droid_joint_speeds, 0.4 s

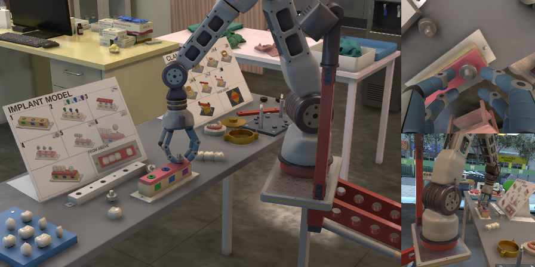R joints -27 15 126 12 41 161, 646 213 82, -9 11 -99, -80 -60 1, 36, tips 18 -26 146, 18 26 146, -18 24 146, -18 -24 146. Torso joints 369. Base. Camera 82 1785 826, 28 -88 -37, -95 -30 0

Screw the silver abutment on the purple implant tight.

[-0.06, 0.04, -0.08, -0.29, 0.24, -1.93, 0.72, 0.000, 0.000, 0.000, 0.000, 0.000, 0.000, 0.000, 0.003, 0.001, 0.000, -0.004, 0.002, 0.000, 0.000, 0.000, 0.000]
